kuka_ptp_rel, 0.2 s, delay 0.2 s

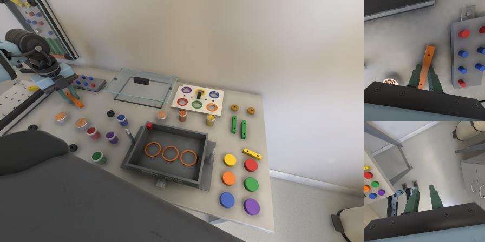R joints 134 80 -78 128 106 -107 51, 373 -366 182, 0 0 -100, 0 -100 0, 26. L joints 124 89 -99 93 -91 82 80, 420 591 15, 0 0 -100, 97 -25 0, 20. Torso joints 318. Base. Camera 209 30 429, 55 24 -80, 40 -91 0

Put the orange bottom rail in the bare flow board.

L: PTP_REL {A1 0.65, A2 0.15, A3 1.02, A4 0.15, A5 0.08, A6 1.65, A7 -0.01}
L: GRIP(9.3)
